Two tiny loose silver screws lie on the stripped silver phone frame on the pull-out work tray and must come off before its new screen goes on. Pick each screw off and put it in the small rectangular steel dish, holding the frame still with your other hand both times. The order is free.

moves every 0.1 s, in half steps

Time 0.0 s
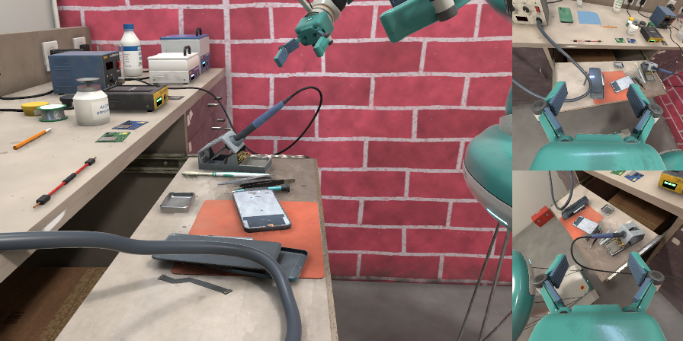C519 R523527513457552426425525561096e602458529 L532503366418546535531484594096e639436357

R500498500500500500495 L500498500500500500496
R503496485496504501500 L498506509497502497500
R508494459493508504487 L491516524494504491490
R510492432491512504500 L484530542491508486500
R514490413491516504489 L480544558486510481493
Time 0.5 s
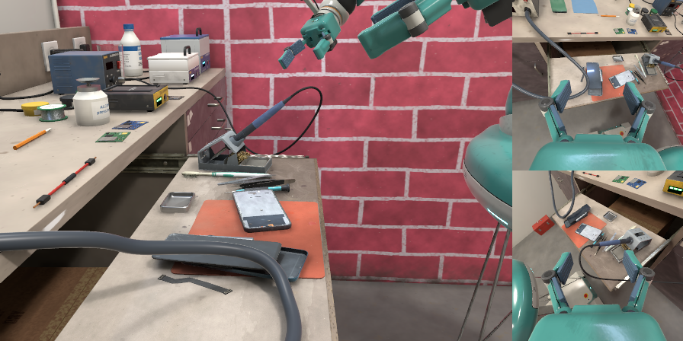C519 R524526503451547427429527565081e605455526 L529508373424555535533486593085e635437355

R514492403493518504500 L477550564480510482500
R516494403497516503486 L477548566479508486491
R515496415500512500500 L480542558479506490500
R510500432504510499500 L483532545485504495500
R505502446504508499500 L487526535487504497500
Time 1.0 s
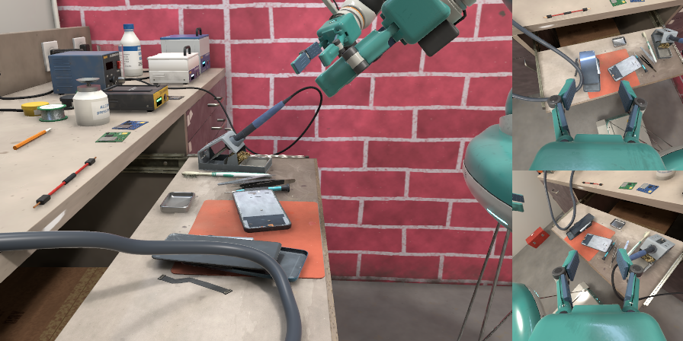C519 R527526480442546433438527573064e611447518 L523520388432568528538499593072e619438353

R503502448504506499489 L489526535489504498493
R500510434509506496500 L484536542486502501500
R497520417517506494482 L479548554482502504491
R489534412524506489500 L476554560485504505500
R482544418527506484483 L476556560488504509491
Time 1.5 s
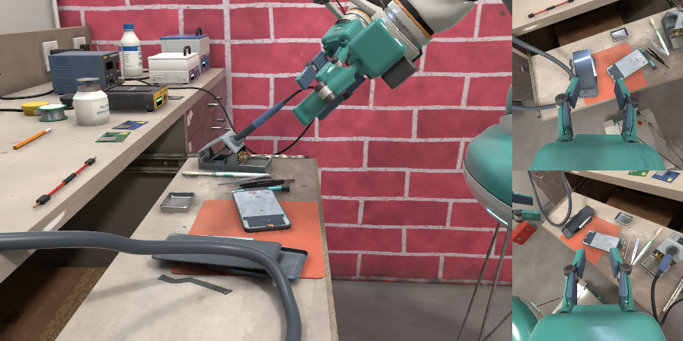C519 R526532460442559445444519580039e607444510 L518533401432570521541513591057e601440359

R477552431527508482500 L478558558490502512500
R474556444526508480485 L480560558494502511491
R468562458524508478500 L479562556501502512500
R462564467522512477487 L479564554507502513492
R460566476519514473500 L480566551513502514500
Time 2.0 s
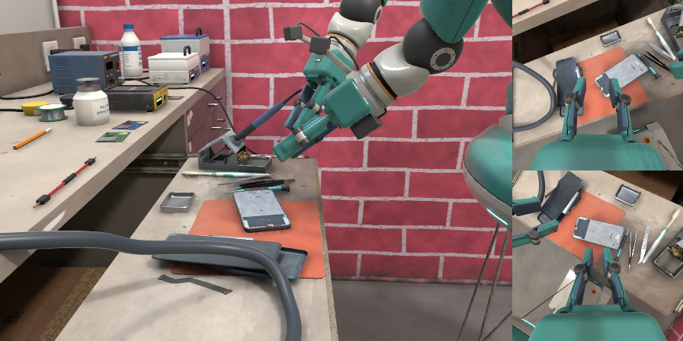C519 R517549447452581466454511588012e589449495 L512551416425562521540518590038e578450373

R459566482515514472491 L482564549517502513492
R456570487510514471500 L483564545523500511500
R453574492506516472493 L484564542527500511496
R458566497503516477500 L489554533524500509500
R467548501500514482500 L493538524520500506500
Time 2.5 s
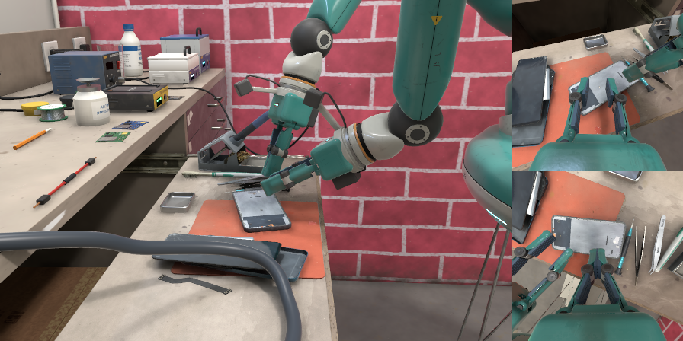C519 R506569445471593477469514594000e571465485 L508568427419549533539503592029e559470382

R482524502498508490500 L499518513513500503500
hold
R502498500
hold
hold
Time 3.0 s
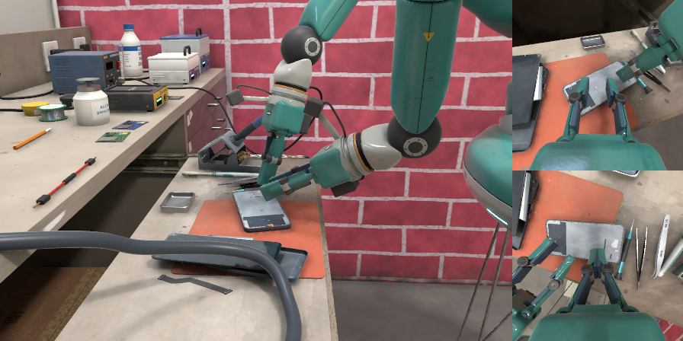C519 R504571445473593477472516595000e568469484 L507569428419547535539500592029e556474383

hold
R500496500
R500494500 L502494500
hold
hold
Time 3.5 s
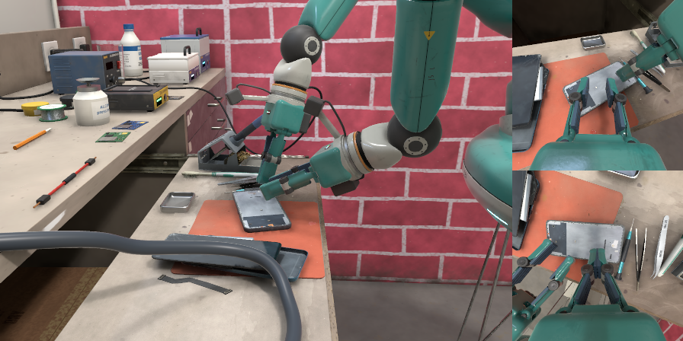C519 R504570445473593477472516595000e568469484 L507569428419547535539500592029e556474383

R502496500
hold
R502500500 L500498500500496502497
R500510500498502502500 L498502500499490506500
R500518502 L495506503500482508493
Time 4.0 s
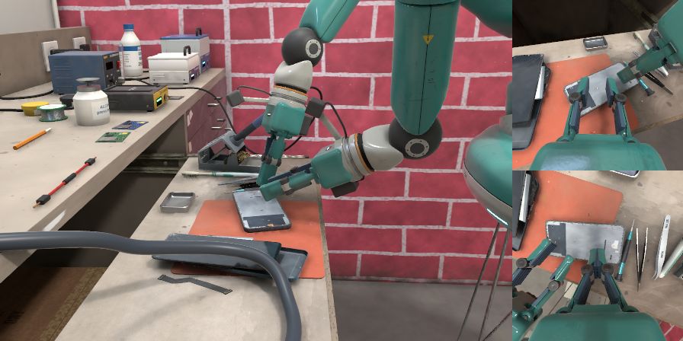C519 R504572445472593476473516595000e568469484 L507570428416545531535501594027e556475385

R500520502497500503500 L493510506502476510500
R500518500497500505500 L493512506503472512495
R502516500 L495512505503470514500
R502510500 L495512505503470514496
R500504502 L495512505501470514500
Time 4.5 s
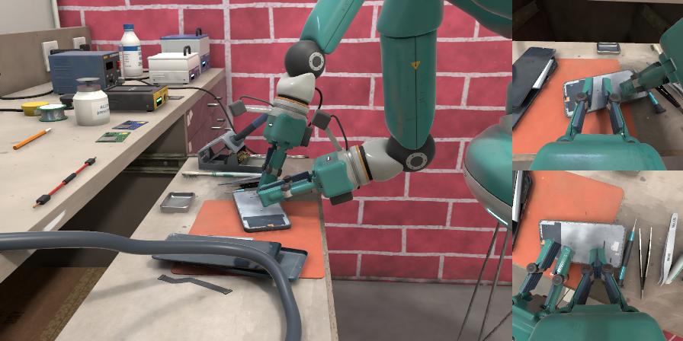C519 R504576445469592475472517595000e566472484 L505573430406534508509501600015e554484400

L495512505501472512500
L497510505502476510500
L497508503502482508500
L498506500
L500504500500498502497
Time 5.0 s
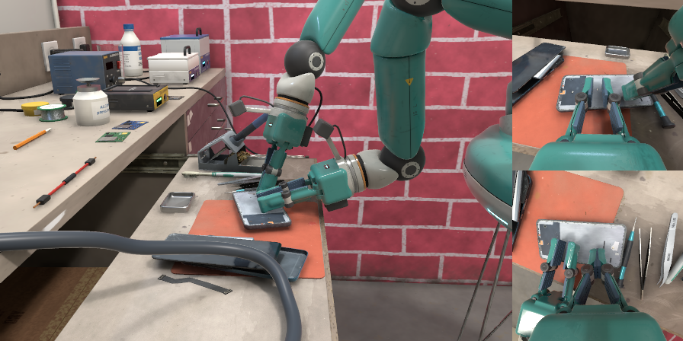C519 R504576445469592475472517595000e566472484 L504576430404528493493500600015e555492411

L500504500
L500504500
hold
hold
hold
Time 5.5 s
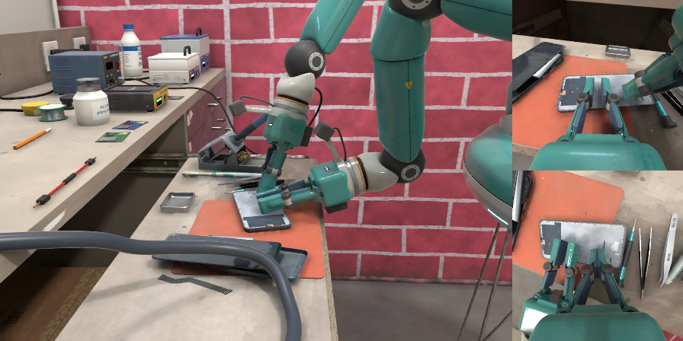C519 R504576445469592475472517595000e566472484 L504577430404527493493500600012e554493412

hold
L498496500
L496494499500500498500
L496498499
L498504500
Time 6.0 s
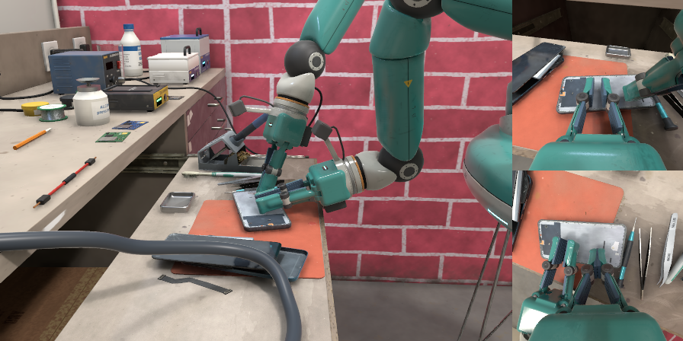C519 R504576445469592475472517595000e566472484 L503577430404528493493500600012e554492411

L500504500
hold
hold
L500504500
L500504500500500498494
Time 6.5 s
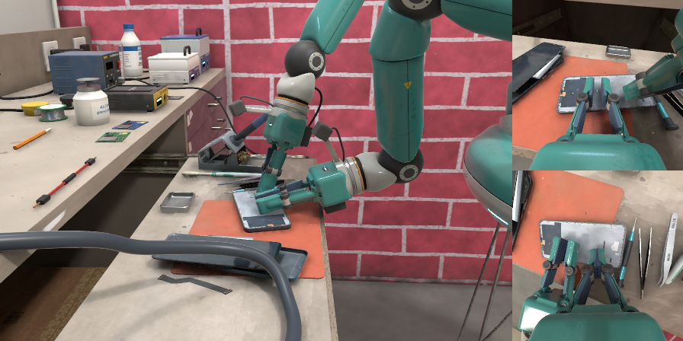C519 R504576445469592475472517595000e566472484 L503577430404527493493500600012e554493411

hold
hold
hold
hold
hold
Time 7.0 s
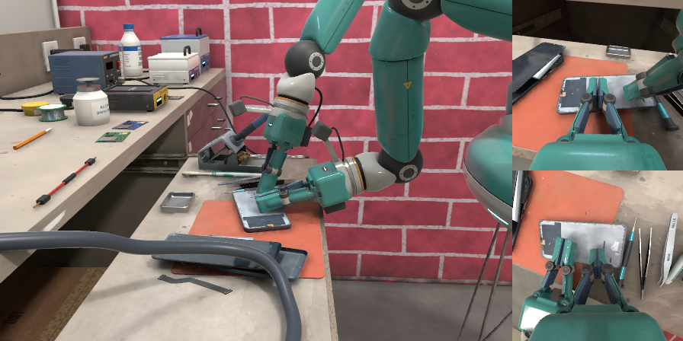C519 R504576445469592475472517595000e566472484 L503577430404527493493500600002e554493411

hold
hold
L502500502
L502494502
L500482500
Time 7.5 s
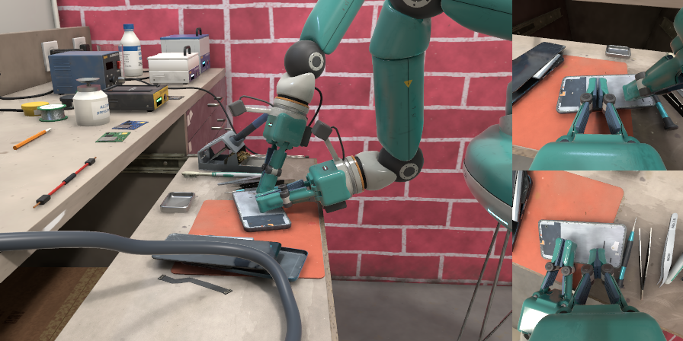C519 R504576445469592475472517595000e566472484 L504576430404528493493500600002e554492411

L494468499500502500500
L473464498499512496500
L448466497498522492500
L430476497498528490500
L424486500498532490500
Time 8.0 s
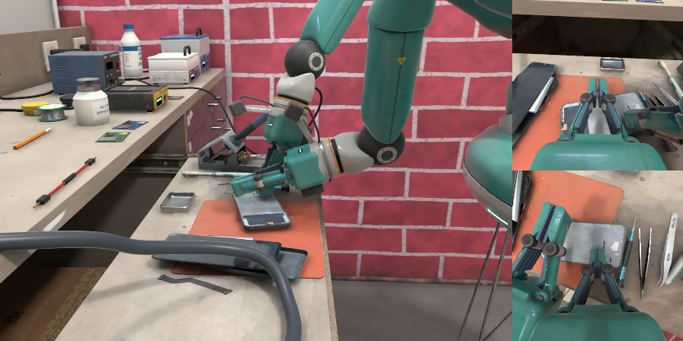C519 R504576445469592475472517595000e566472484 L491569430406533508509501600002e554484400

L424494508497536488500
L428498515497536488500
L432500527497536488500
L437504538497536488500
L442512543497534488500
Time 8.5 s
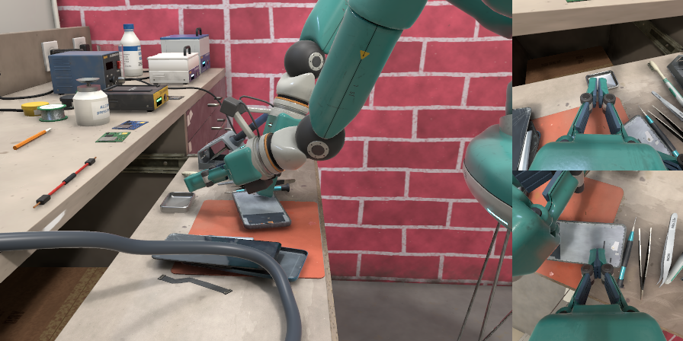C519 R504576445469592475472517595000e566472484 L473570437417543536541501591002e551485387

L448518542497530488500
L465526528498520492500
L483530514
L493526508
L497516505
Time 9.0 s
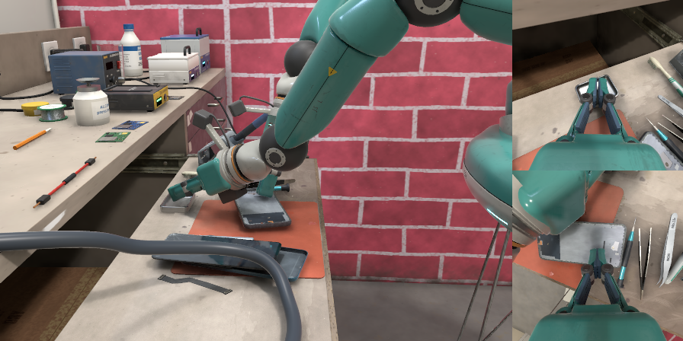C519 R504576445469592475472517595000e566472484 L466576442424547545551500586002e548494388

L500508502
hold
L500498500
hold
L500498500500500500506
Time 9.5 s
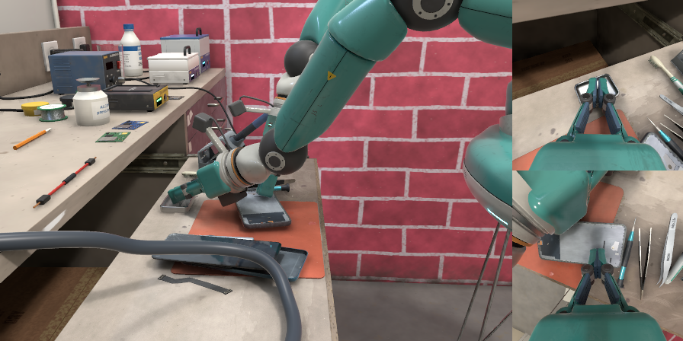C519 R504576445469592475472517595000e566472484 L466577442424547545551500586002e548495389

hold
hold
hold
hold
hold
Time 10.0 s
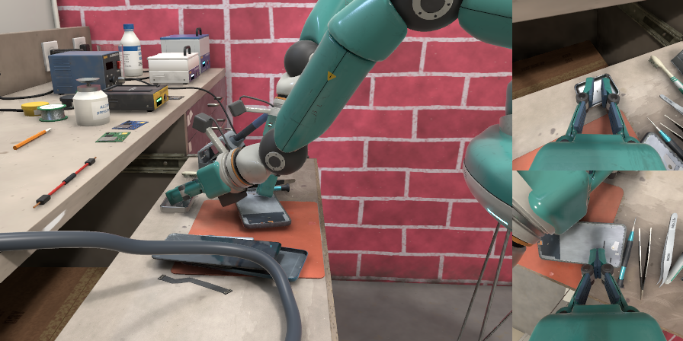C519 R504576445469592475472517595000e566472484 L466577442424547545551500586012e548495389

L502494500
R502502500 L503482497
R502500500 L510470492
R502498500 L531464473501494504500
R502496500 L549464453504488507500
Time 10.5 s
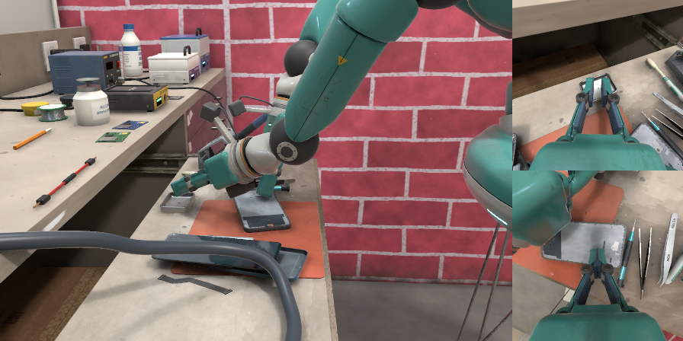C519 R504576445470592475472517595000e566472484 L470572438422545543548500588012e550489386

R502492498 L559474442504486509500
R501490494 L563484440504486509500
R503492485 L570492444504484511500
R506494478 L577496451504484511500
R507498476 L582498464504484511500
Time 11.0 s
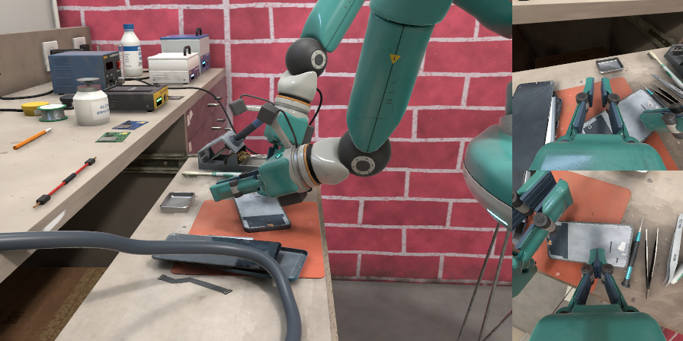C519 R504575441470592475472517595000e567471483 L489569423413536533536501593012e553481379

R506502478 L584504474504482511500
R503506487 L584514482504482511500
R501508496 L577524486504484511500
L547528492
R500504500 L518528498
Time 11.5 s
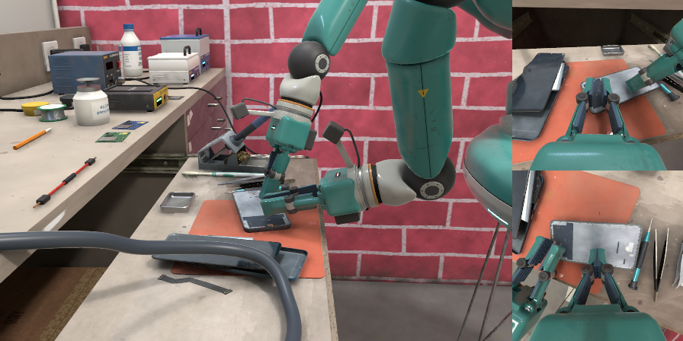C519 R505576439469592475472517595000e566472480 L506574419407528523524500597012e549489383

L502522500
L500514502
L500508500
L500506500
hold
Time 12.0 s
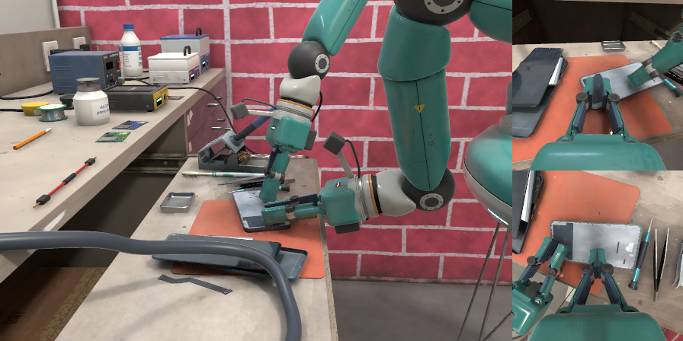C519 R505576439469592475472517595000e566472480 L506577420407527524524500597012e548494383

hold
L504498499
L505494497
L503498497
L500504500
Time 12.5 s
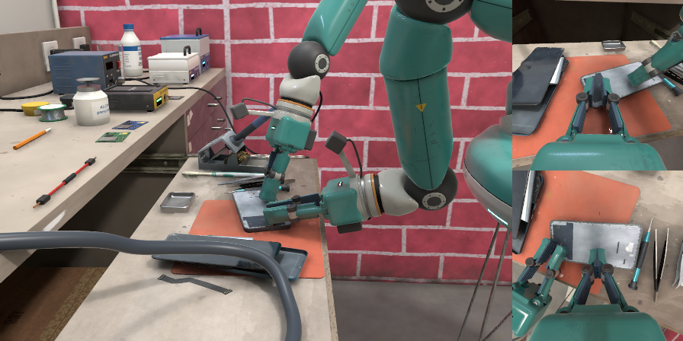C519 R505576439470592475472517595000e566472480 L507577419407528523524500597012e548493383

L500506500
hold
hold
L500498500
L498494500
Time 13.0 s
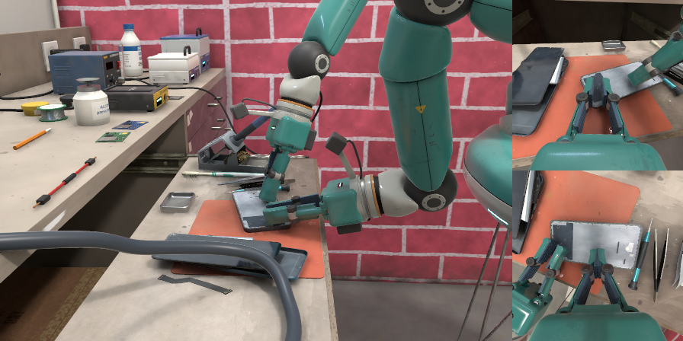C519 R505576439470592475472517595000e566472480 L507577419407528523524500597012e548494383

L498498500
L500504500
L500504500
L500504500
hold
hold
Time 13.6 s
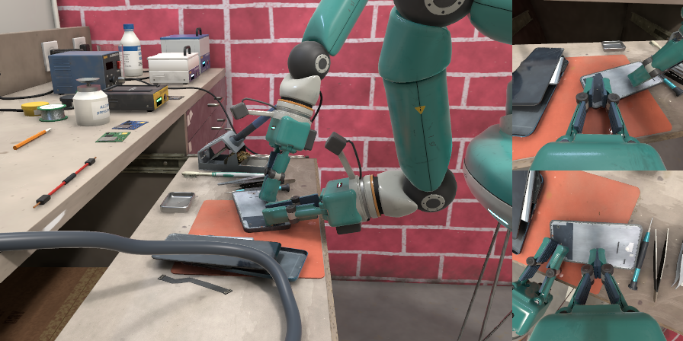C519 R505576439469592475472517595000e566472480 L507577419407527524524500597012e548494383

L500504500500498498494
hold
L500504500500500498500
hold
hold
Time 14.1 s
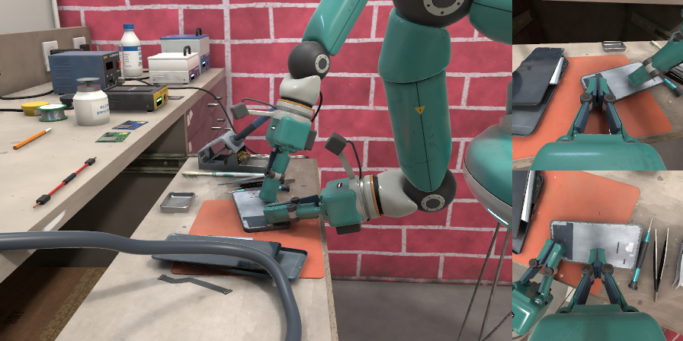C519 R505576439469592475472517595000e566472480 L507577419406527523524500597002e548494383

hold
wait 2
L500498500
L500492500
L500482500
L494470501
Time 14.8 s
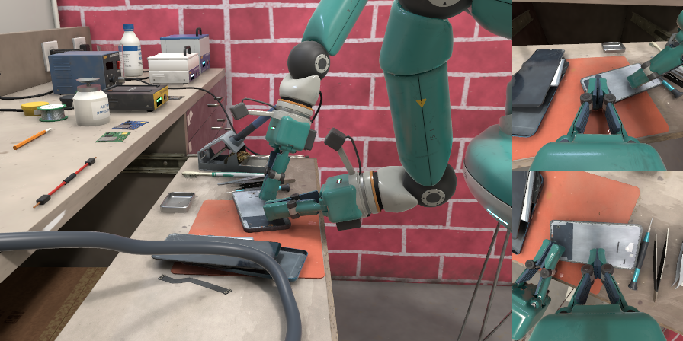C519 R505576439470592475472517595000e566472481 L507575419407528523524500597002e549492383

L467464509499506496500
L441464519496512493500
L425474522496514491500
L420486527496516489500
L419496534496516489500
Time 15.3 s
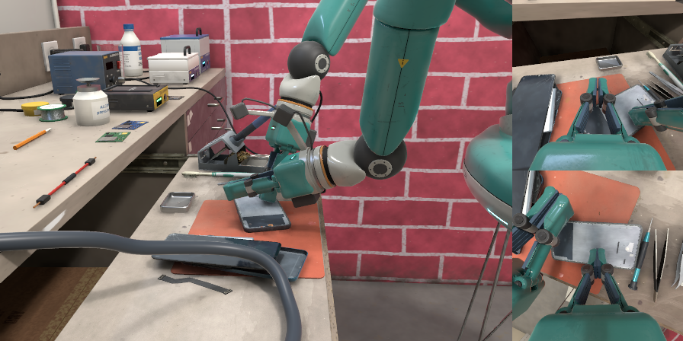C519 R505576439470592475472517595000e566472480 L489569425412535532535501594002e552482380

L422498539496518489500
L426502546496518489500
L429504550496516489500
L434512555496514489500
L439518552496514491500
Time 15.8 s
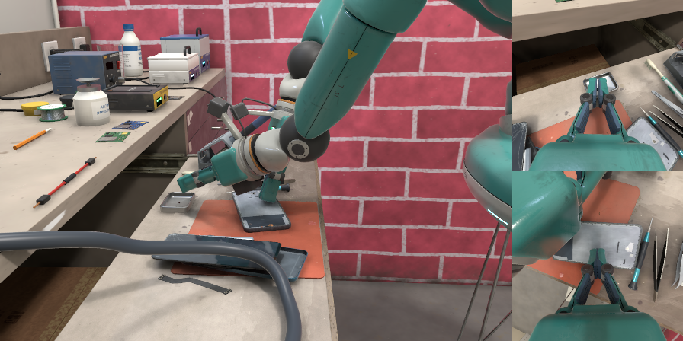C519 R505576439470592475472517595000e566472481 L470571438422545543548500588002e551486385

L458526535497510495500
L479528517
L493524508
L498518502
L500510500
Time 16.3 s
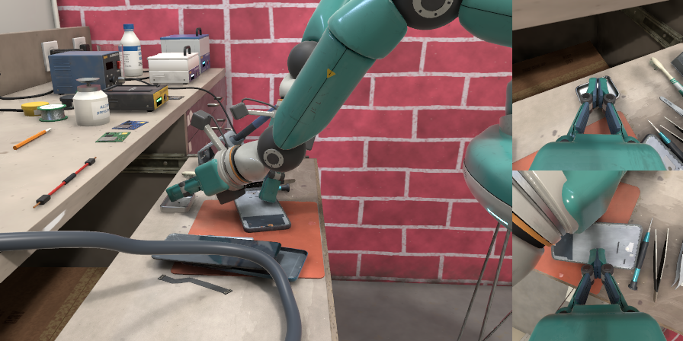C519 R505576439470592475472517595000e566472480 L465577442424547545551500586002e548495389

hold
hold
L500498500500500500506
hold
hold
hold
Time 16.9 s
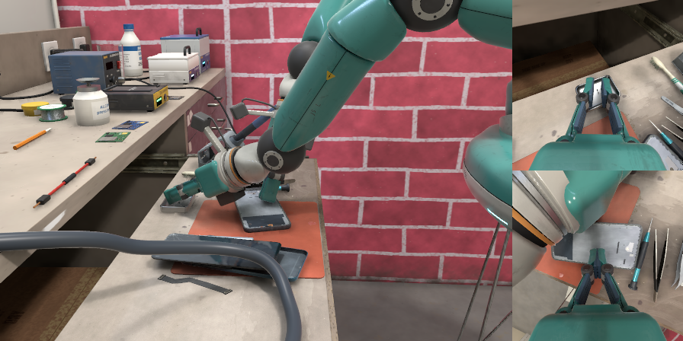C519 R505576439470592475472517595000e566472480 L465577442424547545551500586012e548495389

hold
hold
R500492500 L502480500
R502476500500498502516 L503460497500502502514
R505448503499498506500 L512434491
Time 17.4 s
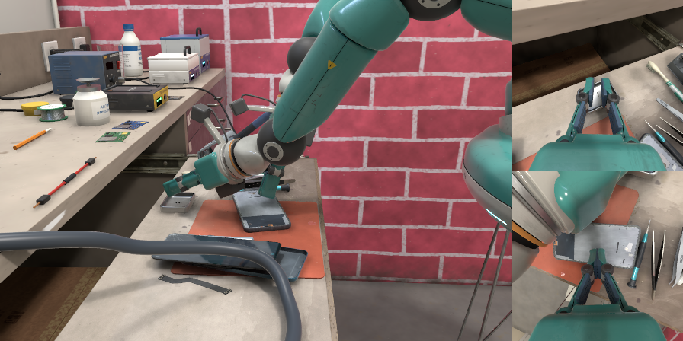C519 R505573439469592475471516594000e567471481 L465572441424546545551501586012e549492388

R509430506498498509540 L529420482500502502540
R515424511498500509540 L545418470500502500540
R520426516500500508540 L555430460499500496540
R523430522499502506540 L562440454498500492540
R527434523497502507540 L564446454498500492540
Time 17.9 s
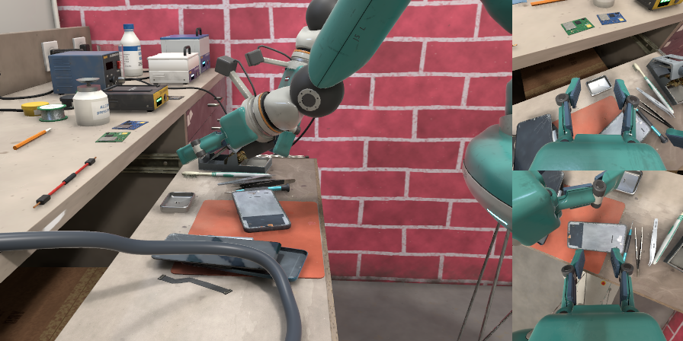C519 R509554443462589474471515594052e578457486 L479553432425549545552500585064e558471379

R525444519499502504540 L555454460499500496539
R520456516499500504537 L542464468500498498500
R510476508 L522480481
R505492503500500500500 L507492494500500498500
hold
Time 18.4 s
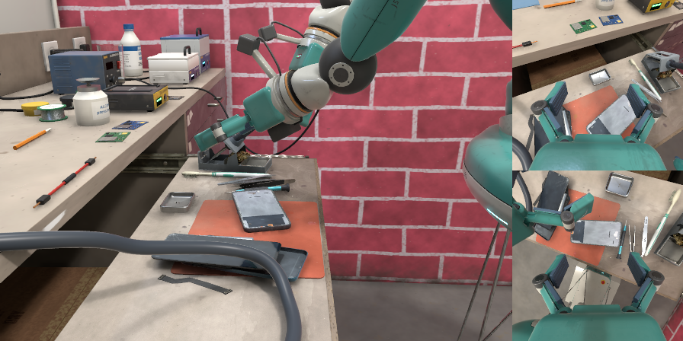C519 R513547446460587473471515594096e586451490 L486547426426550545551499586096e566462373

hold
L502498500
hold
hold
hold
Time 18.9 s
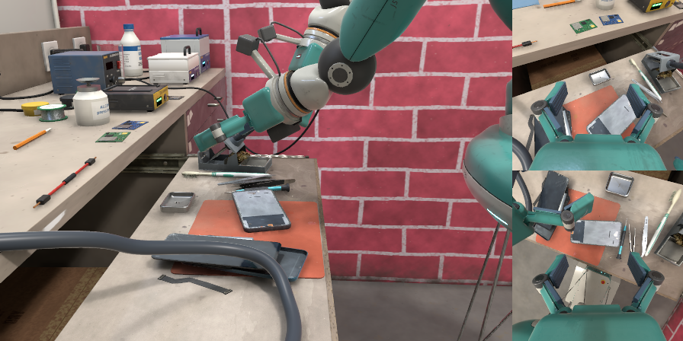C519 R513547446460588473471515594096e586451490 L486547426426550545551499586096e566462373

hold
hold
hold
hold
hold
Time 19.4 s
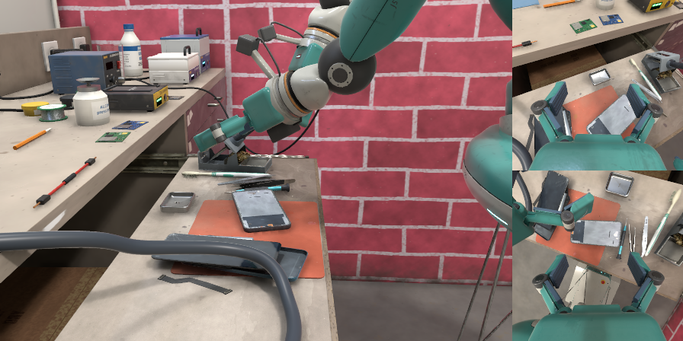C519 R513547446460588473471515594096e586451490 L486547426426550545551499586096e566462373

done
